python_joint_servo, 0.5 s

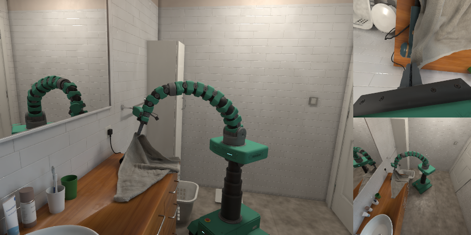R joints -2 15 17 12 -24 21 -1, 698 -263 375, 31 -11 -94, 33 95 0, 3. Torso joints 270. Camera 1345 1153 799, -55 -81 -20, -83 55 3
arm.servo_j([-0.030, 0.255, 0.297, 0.217, -0.415, 0.364, -0.015])
arm.gripper.move(0.003)
torso.move(0.270)

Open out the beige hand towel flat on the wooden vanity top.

arm.servo_j([0.011, 0.279, 0.328, 0.213, -0.432, 0.340, -0.015])
arm.gripper.move(0.000)
